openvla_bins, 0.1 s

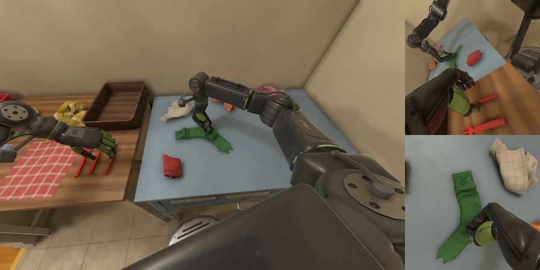R 19 -27 671, 50 81 30, -55 3 84, 0, tips 16 34 124, 21 49 125, 3 47 125, -13 47 122, -27 49 110. L -359 75 499, 0 62 78, -99 12 -10, 44, tips 15 -17 124, 21 -76 126, 4 -76 125, -13 -77 122, -28 -79 109. Base. Head -22 52. Camera 1374, 0 -61 -79

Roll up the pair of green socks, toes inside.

126 128 130 128 130 127 0 128 128 128 128 128 128 128 128 128 128 128 128 128 128 128 128 128 128 128 128 128 118 128 128 128 128 128 128 128 128 128 128 128 128 128 128 128 128 128 128 128 128
